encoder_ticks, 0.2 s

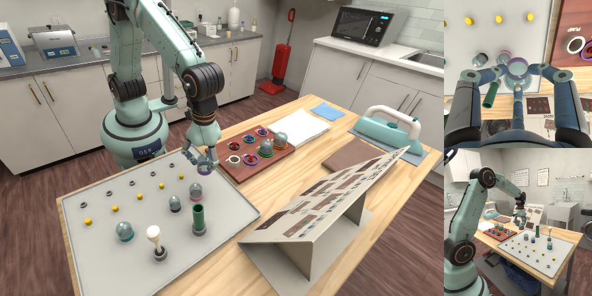R joints -6 16 91 -1 63 -51, 481 48 141, -1 0 -100, 54 84 0, 42, tips 0 -29 146, 25 14 145, -26 15 146. Torso joints 204. Base. Camera 872 -198 588, -60 47 -65, 60 80 4
1982,2228,3088,2036,2765,1465,42,0,-29,146,25,14,145,-26,15,146,204,0,0,2048

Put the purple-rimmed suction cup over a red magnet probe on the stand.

1913,2239,3072,2028,2771,1540,27,0,-14,140,5,3,136,-6,4,136,204,0,0,2048
